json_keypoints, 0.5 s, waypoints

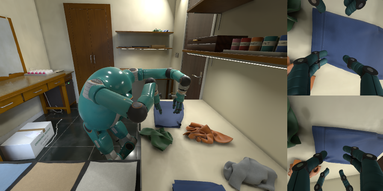R 391 61 909, 21 33 -92, -57 81 16, 40, tips 0 -29 145, 12 28 146, -12 28 146. L 493 121 907, -21 10 -97, -46 87 19, 39, tips 0 28 145, 12 -28 146, -12 -28 147. Base. Camera 631 -768 1347, -38 85 -36, 91 41 1
{"right": {"points": [366.5, 21.7, 1019.4, 408.2, 37.0, 904.0, 374.2, 85.0, 913.5], "thumb": [0.0, -29.0, 145.4], "index": [11.5, 27.5, 146.2], "middle": [-11.5, 27.7, 146.3]}, "left": {"points": [518.1, 109.3, 1024.0, 479.3, 146.7, 912.8, 506.1, 95.5, 901.8], "thumb": [0.0, 28.4, 145.2], "index": [11.5, -27.5, 146.3], "middle": [-11.5, -27.6, 146.8]}, "base": [0.0, 0.0, 0.000]}

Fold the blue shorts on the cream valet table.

{"right": {"points": [366.7, 21.4, 1019.3, 408.5, 36.4, 903.8, 374.2, 84.8, 913.3], "thumb": [0.0, -29.1, 145.2], "index": [11.5, 27.9, 146.3], "middle": [-11.5, 28.0, 146.3]}, "left": {"points": [518.0, 109.2, 1023.9, 479.2, 146.8, 912.7, 506.4, 95.0, 901.6], "thumb": [0.0, 28.7, 145.3], "index": [11.5, -27.9, 146.4], "middle": [-11.5, -28.0, 146.9]}, "base": [15.2, -8.0, -0.103]}
